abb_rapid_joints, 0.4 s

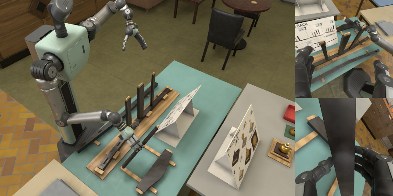R joints 5 10 -18 104 36 -55 36, 649 -271 175, 78 -24 -58, 28 -69 66, 39, tips 0 -28 144, 23 28 146, 0 28 146, -23 28 146. L joints 75 91 -37 138 -63 28 -158, 422 234 526, 42 -60 -68, -74 -66 13, 126, tips 0 76 145, 23 -74 147, 0 -74 147, -23 -74 147. Torso joints 761. Base. Camera 914 -978 1375, -21 67 -71, 94 33 3
T_ROB_R: MoveAbsJ [5.4,10.4,-18.3,104.3,36.1,-55.1,35.8], vmax, fine, tool0;
T_ROB_R: g_MoveTo 38.7;
T_ROB_R: Set_thumb [0.0,-28.5,144.0];
T_ROB_R: Set_index [23.0,27.9,146.2];
T_ROB_R: Set_middle [0.0,27.9,146.3];
T_ROB_R: Set_ring [-23.0,28.0,146.1];
T_ROB_L: MoveAbsJ [75.0,91.1,-37.1,138.1,-63.0,28.3,-157.7], vmax, fine, tool0;
T_ROB_L: g_MoveTo 126.1;
T_ROB_L: Set_thumb [0.0,75.8,144.9];
T_ROB_L: Set_index [23.0,-74.1,146.5];
T_ROB_L: Set_middle [0.0,-74.1,146.5];
T_ROB_L: Set_ring [-23.0,-74.1,146.5];
Set_torso [760.7];
Set_base [0.0,0.0,0.0];

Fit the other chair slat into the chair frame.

T_ROB_R: MoveAbsJ [-7.0,6.4,-15.3,121.4,34.3,-46.8,48.0], vmax, fine, tool0;
T_ROB_R: g_MoveTo 23.7;
T_ROB_R: Set_thumb [0.0,1.4,132.1];
T_ROB_R: Set_index [23.0,10.0,141.2];
T_ROB_R: Set_middle [0.0,10.0,141.3];
T_ROB_R: Set_ring [-23.0,11.0,141.1];
T_ROB_L: MoveAbsJ [75.0,91.0,-37.1,138.1,-63.1,28.2,-157.7], vmax, fine, tool0;
Set_base [-0.2,0.2,0.0];
